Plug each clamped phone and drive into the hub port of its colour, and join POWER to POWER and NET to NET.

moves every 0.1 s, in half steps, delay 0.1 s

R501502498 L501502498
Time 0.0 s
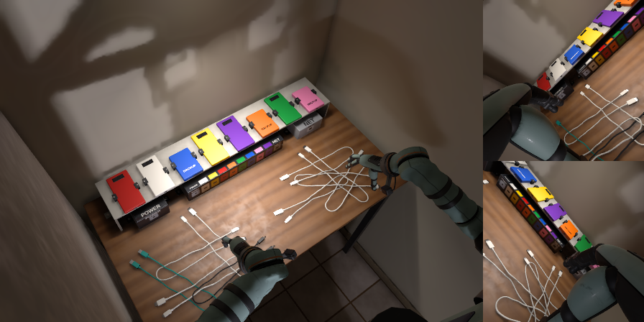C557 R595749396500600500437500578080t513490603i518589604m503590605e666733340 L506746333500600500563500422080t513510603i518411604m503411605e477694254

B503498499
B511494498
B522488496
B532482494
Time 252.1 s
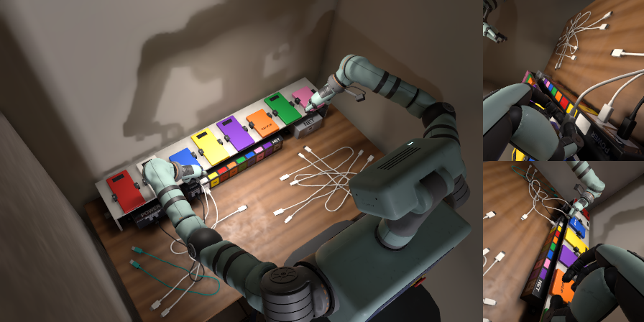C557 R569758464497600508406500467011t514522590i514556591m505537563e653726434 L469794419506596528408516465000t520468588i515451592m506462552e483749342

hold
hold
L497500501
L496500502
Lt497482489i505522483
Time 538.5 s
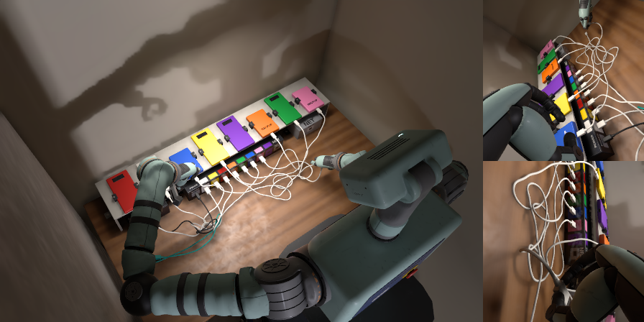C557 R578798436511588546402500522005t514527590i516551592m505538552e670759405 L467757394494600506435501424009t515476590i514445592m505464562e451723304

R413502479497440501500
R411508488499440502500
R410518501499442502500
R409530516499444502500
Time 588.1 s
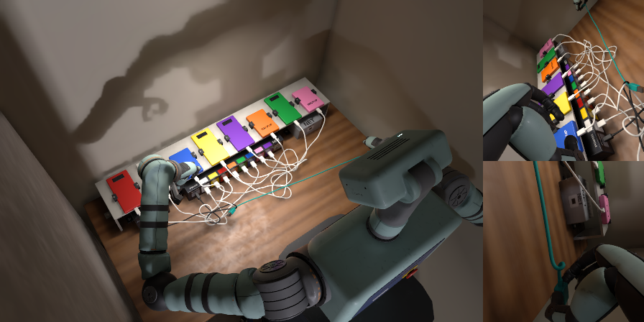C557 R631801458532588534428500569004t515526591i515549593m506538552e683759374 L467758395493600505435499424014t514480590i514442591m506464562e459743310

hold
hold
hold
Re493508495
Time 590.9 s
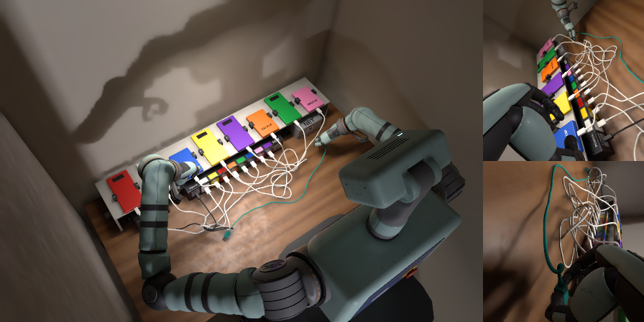C557 R582810471475588540415500447004t515526591i515549593m506538552e660760414 L467758395493600505435499424014t514480590i514442591m506464562e459743310

R494512505
hold
hold
R503500514510498507500
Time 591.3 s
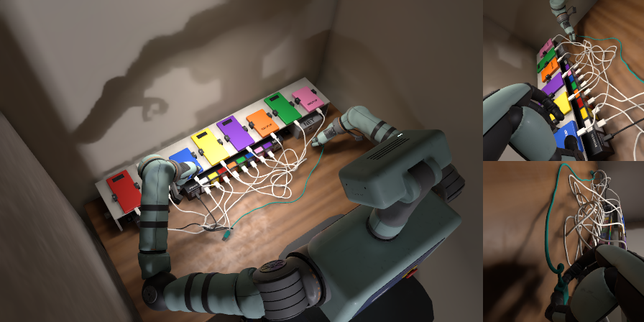C557 R581812472474588539417501444004t515526591i515549593m506538552e655761416 L467758395493600505435499424014t514480590i514442591m506464562e459743310

R502502528517494514500
R503502531519494515500
R501502530518496512500
R498502521513496509500
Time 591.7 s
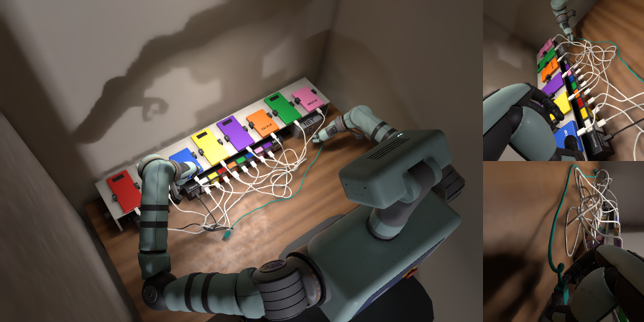C557 R581811479465581548419500441004t515526591i515549593m506538552e654763415 L467758395493600505435499424014t514480590i514442591m506464562e459743310

R498502511508498506500
hold
hold
hold
R498500499
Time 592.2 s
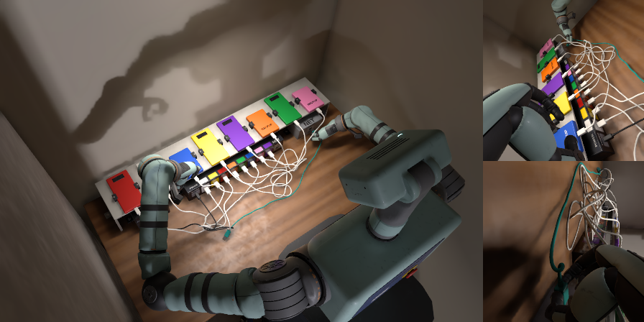C557 R580812481461577551420500440004t515526591i515549593m506538552e652764414 L467758395493600505435499424014t514480590i514442591m506464562e459743310

R494498501
R496498502
R498500503
R497502505
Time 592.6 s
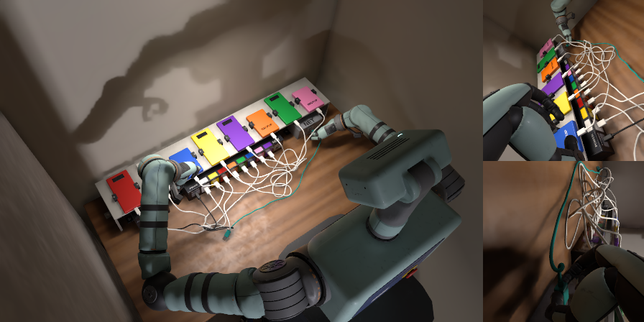C557 R579811481462577551420500440004t515526591i515549593m506538552e651764415 L467758395493600505435499424014t514480590i514442591m506464562e459743310

R495502504
R498500503
R498500506
hold
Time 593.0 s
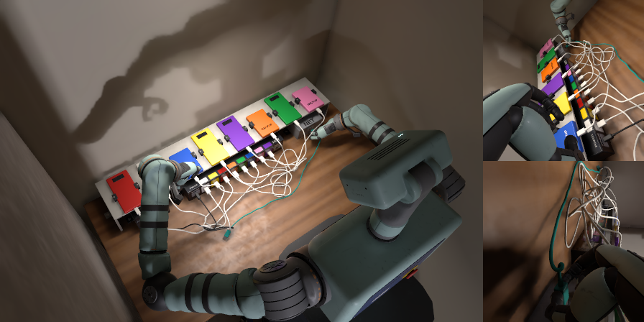C557 R579811482462577551420500440004t515527591i515549593m506538552e650764415 L467758395493600505435499424014t514480590i514442591m506464562e459743310

R498502503
hold
hold
R497500505500498500500t503526482i506475479
R497500508500496500500t504527481i507474478
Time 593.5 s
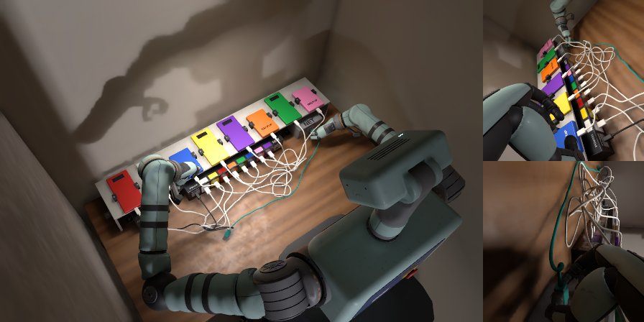C557 R579811482462577551420500440004t515527591i515549593m506538552e650764416 L467758395493600505435499424014t514480590i514442591m506464562e459743310

R497500508499496502500t504527480
R497502508499496502500i506474477
R496502509500496500500
R496502509500496500500
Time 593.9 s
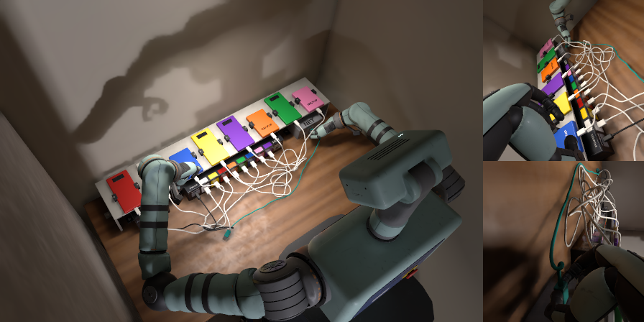C557 R578811483460577550422499437004t516527591i515549593m506538552e648763417 L467758395493600505435499424014t514480590i514442591m506464562e459743310

R495502511500496500500
R495500511500496500500
R492500512
R492500509
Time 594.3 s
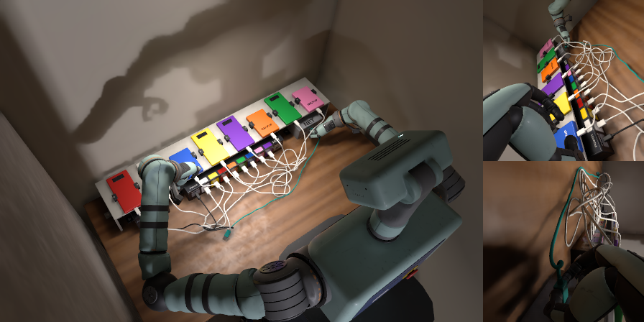C557 R578811484458577548424500435004t518527591i516549593m506538552e647762419 L467758395493600505435499424014t514480590i514442591m506464562e459743310

R493504507
R494506508
R493504510
R492504512
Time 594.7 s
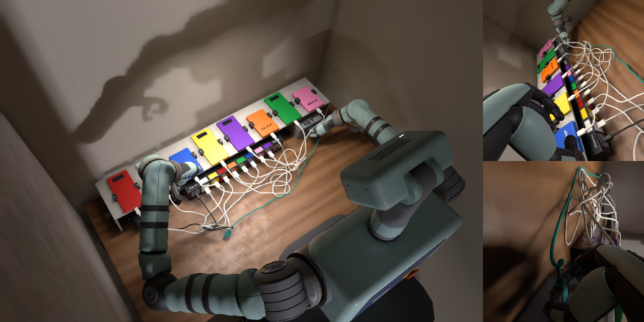C557 R577811485458577548424500435004t518527591i515549593m506538552e646762419 L467757394493600506435499424014t514480590i514442591m506464562e459743310

R493504514
hold
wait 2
R493502514
R492502516
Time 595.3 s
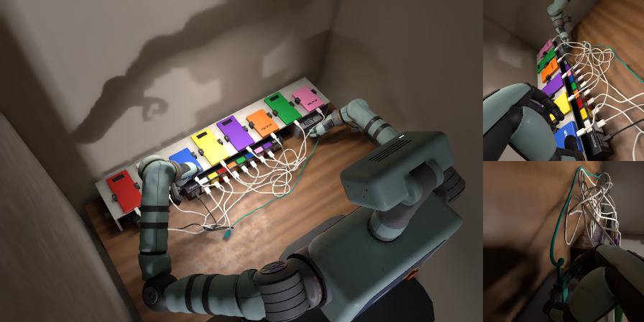C557 R577811485458577548424500435003t519528590i516550593m506538552e645762420 L467757394493600506435500424014t514480590i514442591m506464562e459743310

hold
R493502517
hold
hold
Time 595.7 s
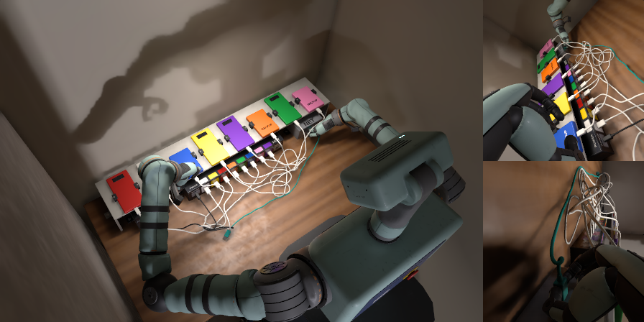C557 R577811485458577548424500435003t520529590i515550593m506538552e645762420 L467757394493600506435500424014t514480590i514442591m506464562e459743310

R492502516
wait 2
R495502511t500525483
R498502506t499519488i505478483m500499502
R499504504500500500500t497507497i501492494m500499505
R502502501498500499500t495497501i499503498m500498507
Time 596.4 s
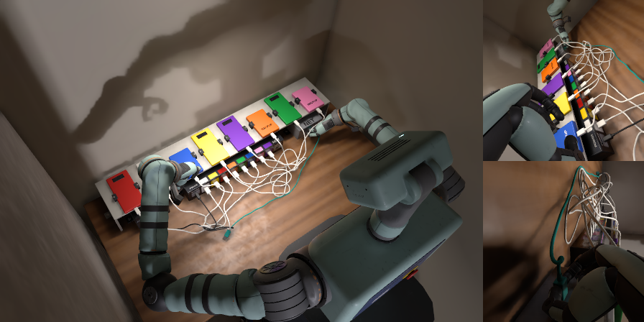C557 R577811486458577548424500435003t520528590i515550593m506538553e645762420 L467757394493600506435500424014t514480590i514442591m506464562e459743310

R506500495493506493500t495496501i500504498m500500505
R508498488484514484500t495495501i500504499m499500505
R510500482480516484500i500503499m499500504
R508502481480514486500t499499500i500501500
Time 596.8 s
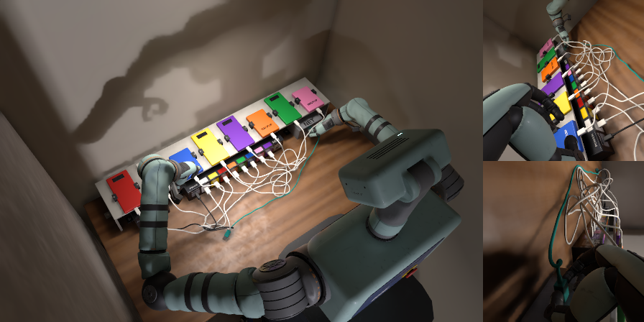C557 R578811485465582545421501439007t515525590i515554591m506537560e647761420 L467758395493600505435499424014t514480590i514442591m506464562e459743310

R505502489487508491500
R502502497i500499501
hold
hold
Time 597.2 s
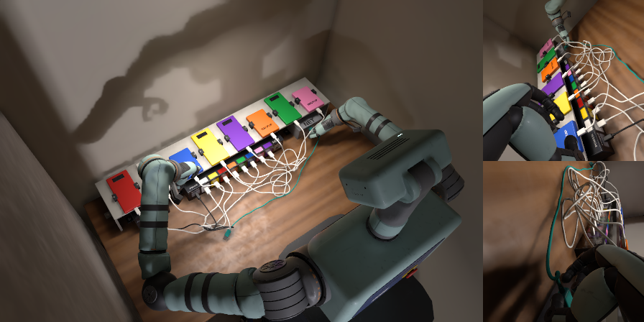C557 R580811482474588539417501444009t514524590i515555591m505536562e649759421 L467758395493600505435499424014t514480590i514442591m506464562e459743310

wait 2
Rt500504500i500495500
R502500497
R501500498i500494500
R499502502t501502500i501494500
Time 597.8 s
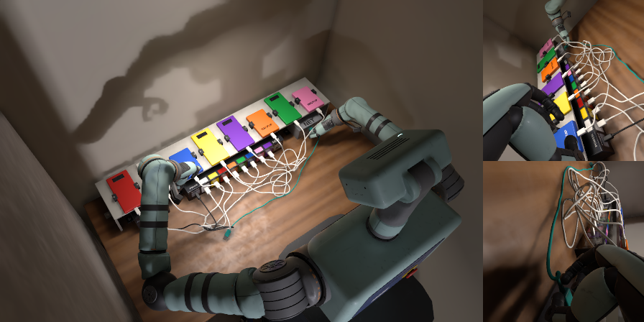C557 R580811482474588539417500444005t514526591i515552592m505536562e649759421 L467758395493600505435499424014t514480590i514442591m506464562e459743310

R498502503i501494500
R495500507t501502500i501495500
R494500508t500501499i500497498
R495500511t500509496i501491495m500500498
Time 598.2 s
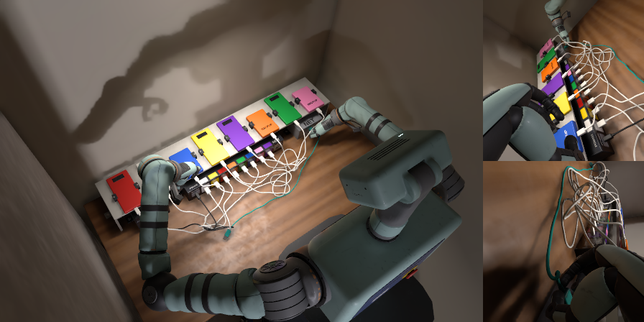C557 R579811482474588539417500444001t515528591i516546592m505536562e648759422 L467758395493600505435499424014t514480590i514442591m506464562e459743310

R493500514t501515492i502486491m501500497
R492498516t502516491i503485491
Rm500500497
Rm500500497
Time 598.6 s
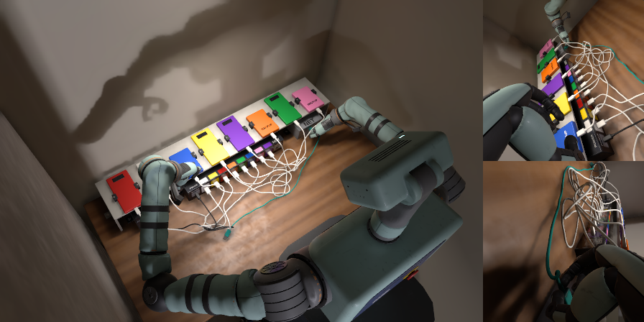C557 R579811482474588539418501443001t515528591i516546591m506536560e647759422 L467757394493600506435500424014t514480590i514442591m506464562e459743310

hold
Rm500500497
Rt502518489i503483489
R493500514t502523485i504480485m500500497
R494500513t502523484i504479484
R492498512t503524484
R491498513m500501499
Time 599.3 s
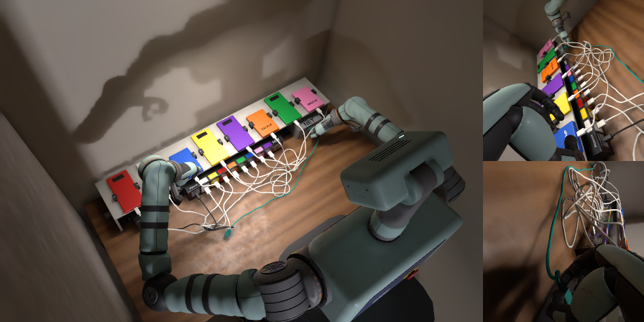C557 R579811482474588539418501443000t515528591i516546591m505537554e647759422 L467757394493600506435500424014t514480590i514442591m506464562e459743310

R490500518t503524483i505478483m500501499
R491502520
R488502521
hold
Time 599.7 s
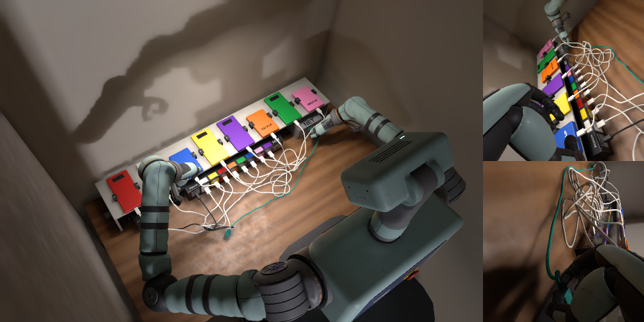C557 R579811482474588539418501443001t515528591i516546592m505537553e647759422 L467757394493600506435500424014t514480590i514442591m506464562e459743310

R487500523
hold
hold
R492500516t502522485i503480485
R496500509t501512492i501491493m500499504
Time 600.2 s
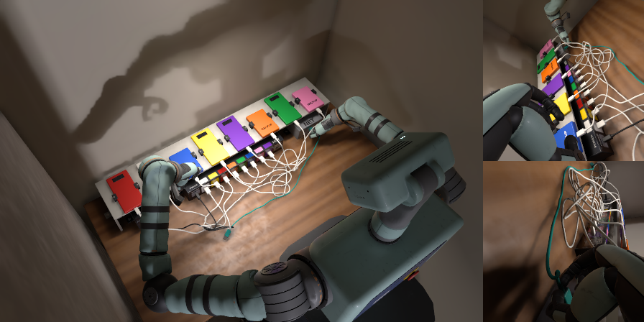C557 R579811482474588539418501443001t515528591i516546592m505538553e647759422 L467757394493600506435500424014t514480590i514442591m506464562e459743310

R499500504t499500499i499505499m500500505
R500500500t499494501i498510500m500498507
R501496496t498492502i497512501m500500506
R502492494t498493500i497511501
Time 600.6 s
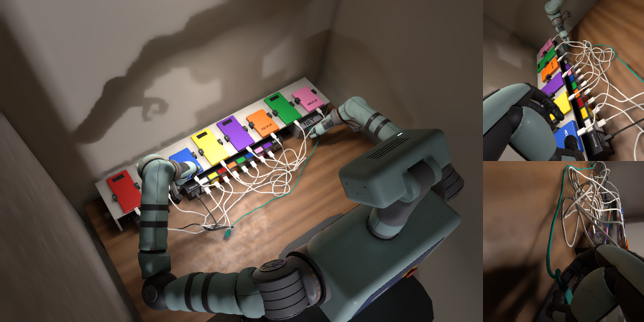C557 R580811482474588539417501444004t515526591i516551590m505536559e648759422 L467758395493600505435499424014t514480590i514442591m506464562e459743310

R506486485500502500500t499497499
R510478468498506499500t500500499i499500500
R513462439498510499500
R511448413498514499500i500497500
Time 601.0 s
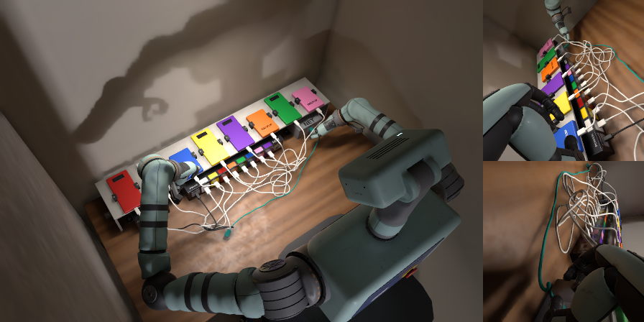C557 R581807477476589540415501447013t514522591i514558591m505537562e653758420 L467758395493600505435499424014t514480590i514442591m506464562e459743310

R498446400496518499500
R484452395496522499500i500499500
R467462395494524498500e524506473
R450472400493524500500e493528476
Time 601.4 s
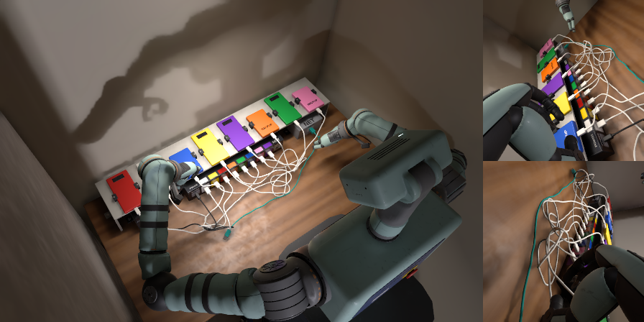C557 R580795455484590541408502460011t514522591i514556591m505537562e668755412 L467758395493600505435499424014t514480590i514442591m506464562e459743310

R433482406493526500500e462546481
R422492413493526500500e435560482
R414500420496526499500e414568477
R411504425496526499500e399566470
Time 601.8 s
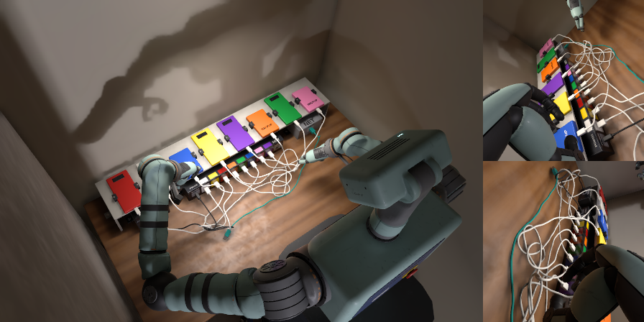C557 R564792435493592539402501479011t514523591i514556591m505537562e661765407 L467758395493600505435499424014t514480590i514442591m506464562e459743310

R408506430494524501500e391560464
R405510433496524502500
R411512439497522501500
R422510447497518501500
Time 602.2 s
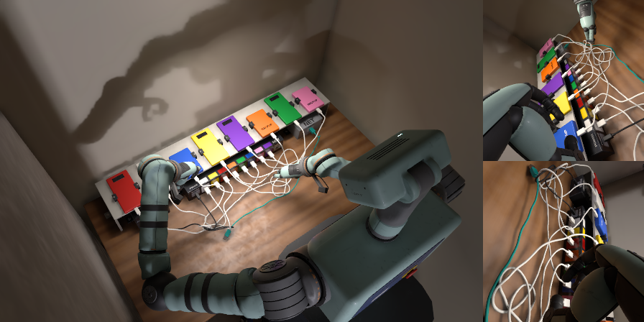C557 R544794420500593537400501498011t514523591i514556591m505537562e637778399 L467758395493600505435499424014t514480590i514442591m506464562e459743310

R445508463499512502500
R469506479499506502500
R487504491
hold
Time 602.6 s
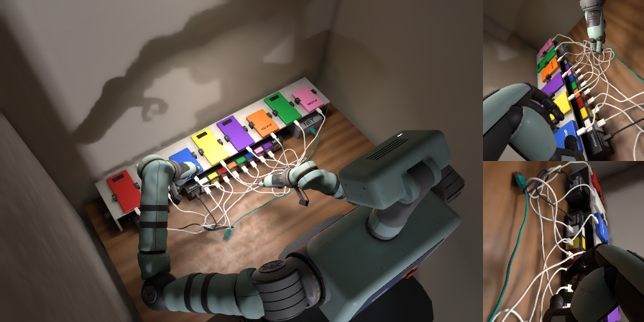C557 R533795413503593536400500507011t514523591i514556591m505537562e622781392 L467758395493600505435499424014t514480590i514442591m506464562e459743310

R503502499500500500500
hold
hold
Re503496507
Re508484544
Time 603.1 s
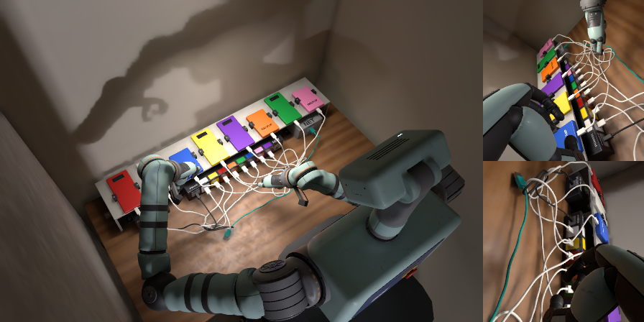C557 R533795413503593536400500507011t514523591i514556591m505537562e622781392 L467758395493600505435499424014t514480590i514442591m506464562e459743310

R501502498e512468581
Re510454596
Re504444597
Re498440591
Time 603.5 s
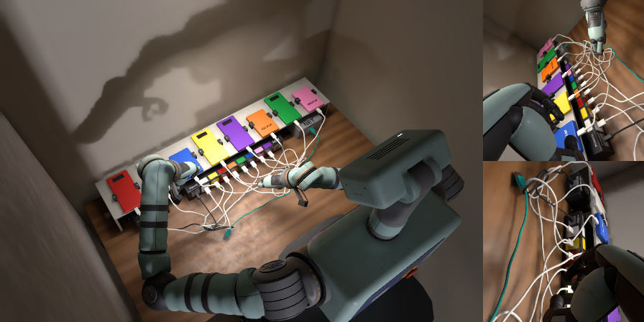C557 R532795413503593536400500507011t514523591i514556591m505537562e624775406 L467758395493600505435499424014t514480590i514442591m506464562e459743310

Re497456558
hold
hold
hold
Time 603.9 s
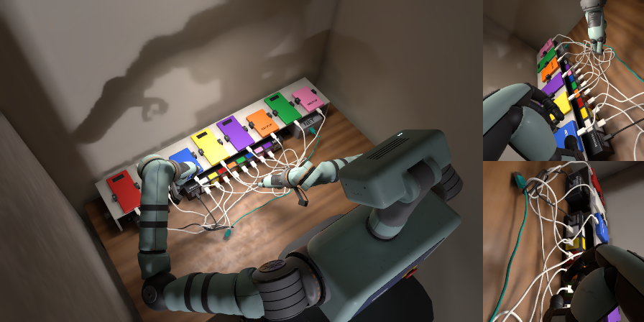C557 R533795413503593536400500507011t514523591i514556591m505537562e623766419 L467758395493600505435499424014t514480590i514442591m506464562e459743310

hold
R498486496500504500500t500502500i500498500
R491470489499508502500t500505498i501495498
R467468470497514501500t500501500i500498500
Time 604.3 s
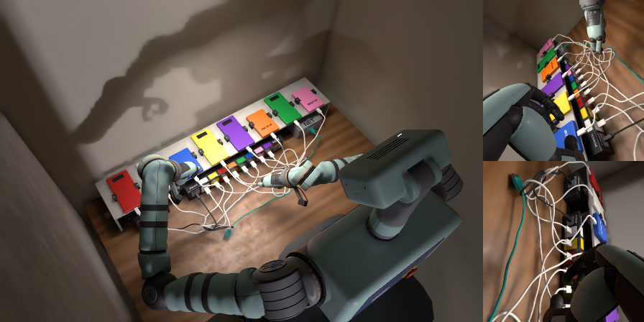C557 R532793412503593536400500509010t514523591i514555591m505537562e622767419 L467758395493600505435499424014t514480590i514442591m506464562e459743310

R441476448497520501500t501505498i501495498
R427500436497522501500t500499501i500501501e403518443
R426526435496520502500
R435542443496518502500
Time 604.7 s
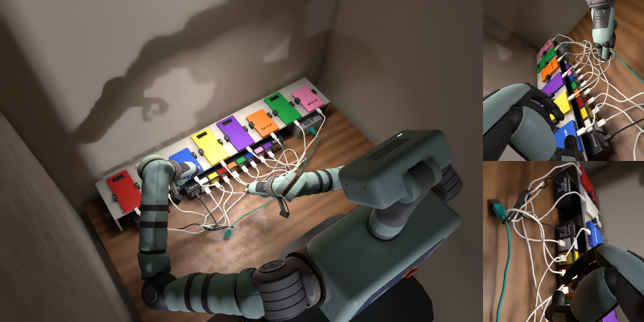C557 R519790401508594532403501523006t515526590i515552591m505537562e606770410 L467758395493600505435499424014t514480590i514442591m506464562e459743310

R448548452496516502500
R468542469499512502500
R486530485499508502500
R497516493499504502500
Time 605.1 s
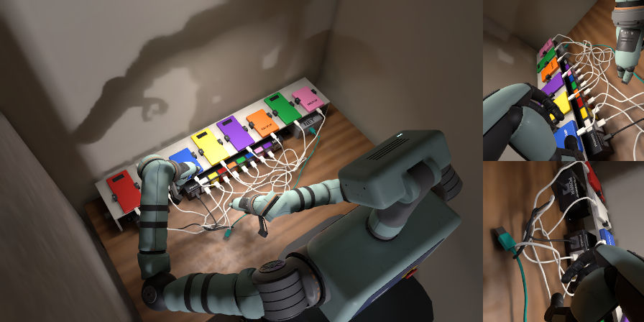C557 R509799392511595529406501534008t514525591i515554591m505537562e594772399 L467758395493600505435499424014t514480590i514442591m506464562e459743310

R503506499
hold
hold
R516506508499498502500 L511510495502502501500t500498500i500502500
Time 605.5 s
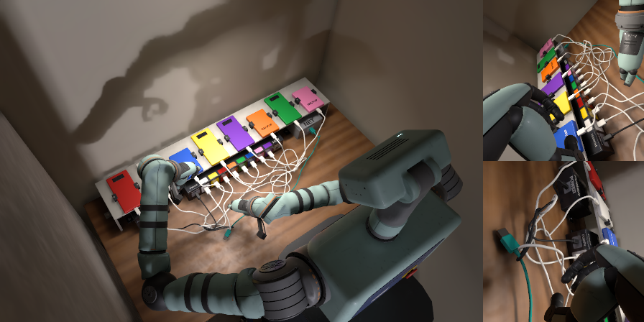C557 R508800392511595529406500535008t514525591i515554591m505537562e593772398 L467758395493600505435499424014t514480590i514442591m506464562e459743310

R535512519499496502500e536502529 L522524493502506501500i500503499
R553516532500492500500 L537540489502510504500t500491498i501508497m500500498
R563518538500488500500 L549552485505512506500t500499500i500502500m499500500
R552514531500490500500 L553560483507512505500t501493498i501507498m500500499
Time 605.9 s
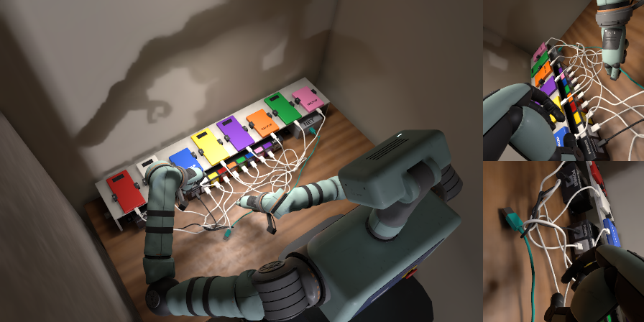C557 R517803397509595529405500531008t514525591i515554591m505537562e601772403 L472764393491599508431499428007t514475589i515447590m506464561e461746308

R534510518 L553564483507514505500t500503501i499496502m500500502e536554479
R516506508 L550566483505514506500t500502501e542554480
L549568485505514506500
L550568488507512505500
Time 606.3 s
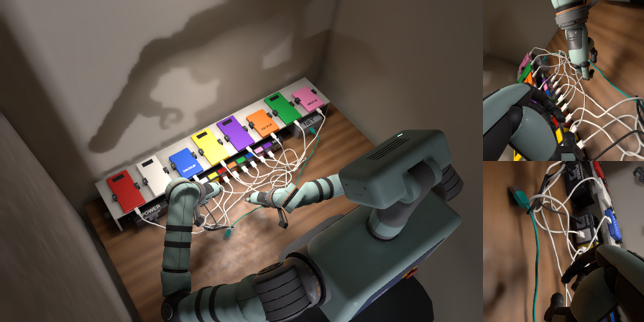C557 R523804401508595529404500528008t514525591i515554591m505537562e610772409 L483778390488598514424500435008t514476590i514445591m505464562e469758303

L547568491507512505500
L542566495507510505500
L534560496505508503500e544536489
R501502498500498500500 L523544499503506502500
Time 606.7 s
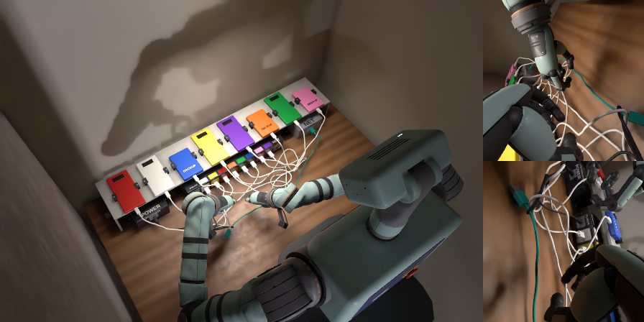C557 R523804401509595529404500528008t514525591i515554591m505537562e610772409 L493793388486597520419500442010t514476590i514444592m505464563e478768299

L514528500
L507528500501500503500
L503536499
L501534498
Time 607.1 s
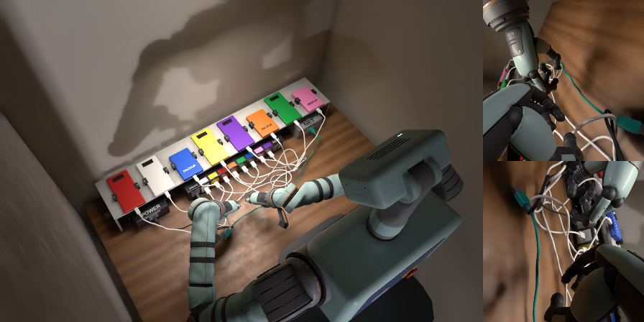C557 R523804401508595529404500527008t514525591i515554591m505537562e610772409 L495801389485597521418499443010t514476590i514444592m505464563e484772298

L501528498
L501518498
L500510500
L500506500
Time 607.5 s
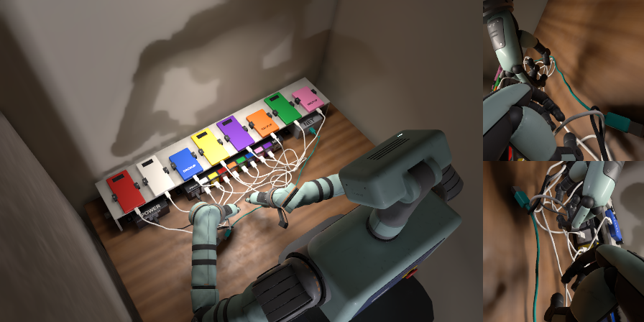C557 R523804401508595529404500527008t514525591i515554591m505537562e610772409 L495806389485597521418499443010t514476590i514444592m505464563e486773297

hold
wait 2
Lt500495500i500505500
hold
Li501505500
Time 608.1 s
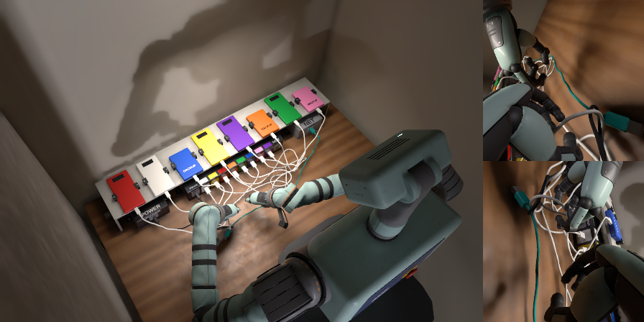C557 R523804401508595529404500527008t514525591i515554591m505537562e610772409 L495806389485597521418499443007t514475590i515446592m505464563e487773297

Li501505500
Li501505500
Lt500499500i500505500
Lt500498500i500505500
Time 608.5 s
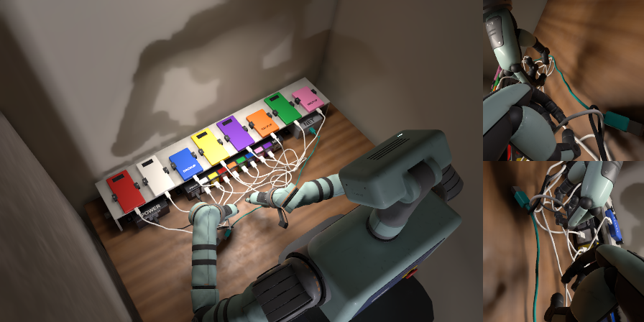C557 R523804401508595529404500527008t514525591i515554591m505537562e610772409 L495806389485597521418499443001t514471590i516452592m505464563e487773297

Lt500497500i500505499
Lt500496500i501505499
Lt500496500i501505499
Lt500496500i501504499
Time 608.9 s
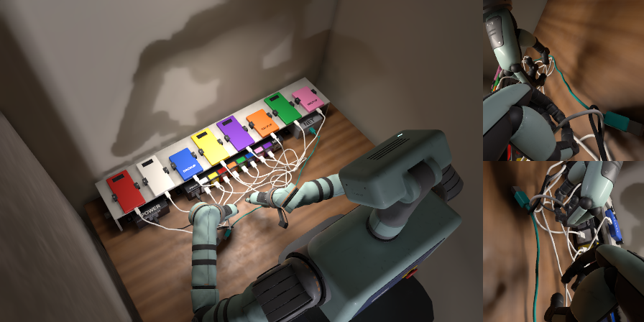C557 R523804401508595529404500527008t514525591i515554591m505537562e610772409 L495806389485597521418499443000t514468591i516457592m506464563e487773297

Lt500495500
L501500496500502500500
L495498489500504500500t500494499
R497502498 L485496480500506500500t501494499i500503498e493494486
R488502492500502500500 L474494470498508499500t501493498e487490479
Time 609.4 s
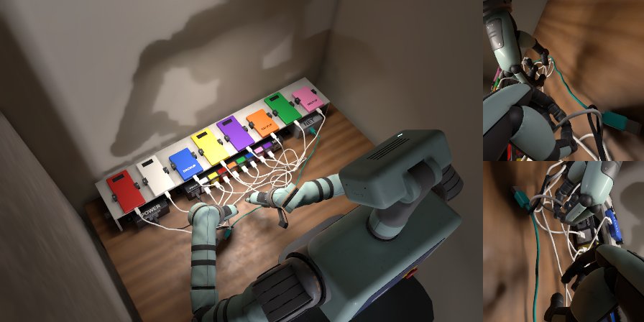C557 R523804401508595529404500527008t514525591i515554591m505537562e610772409 L495806388485597521417499445000t514466592i517458592m506464563e486773297

R477504484 L468492466498510499500t501497498i500503498
R463506477500502500500 L466494465498510499500t501495496i501506496m500500498
R456506472500504500500 L466496465497510498500t502493495i502508495m500500497
R457506471e453496477 L469498467497508498500t502491495i502509494
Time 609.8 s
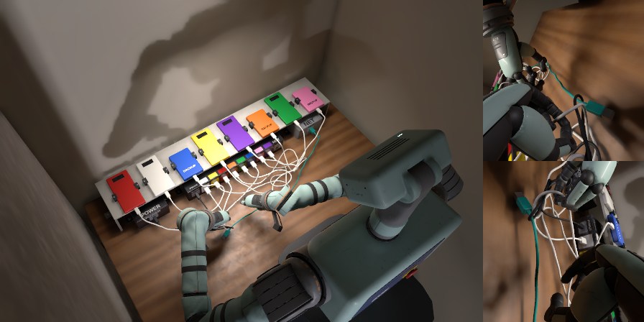C557 R518805398509595529404501528008t514525591i515554591m505537562e604772406 L488804381487597521413500451000t514465592i516457593m506464562e482770291

R465506476502502501500e462494484 L475500473498506499500m500500497
R479504485e476496489 L482500483498506499500m500500497
R491502492e489498495 L492500490
Lm500500497
